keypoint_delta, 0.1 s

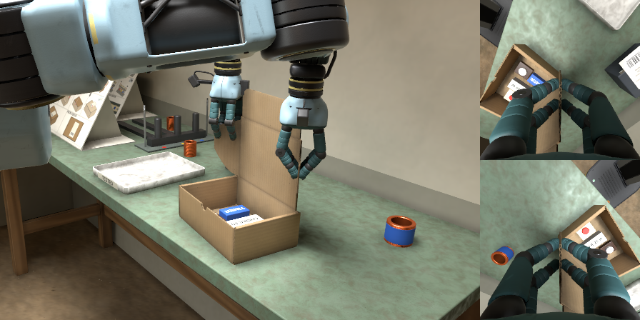R 121 275 792, 1 100 1, -99 1 15, 0, tips 19 -6 131, 19 7 132, -19 7 131, -19 -6 130. L -19 276 1017, 1 100 2, 29 -2 96, 0, tips 18 7 130, 19 -7 131, -19 -7 131, -19 6 130. Base. Camera 454, 1 32 95, 100 -4 0

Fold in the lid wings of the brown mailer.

R483501500508499497504500513t500516491i500476486m500479488r500520489 L493501485500499503513499501t500487493i500521488m500521488r500480489 B500500500
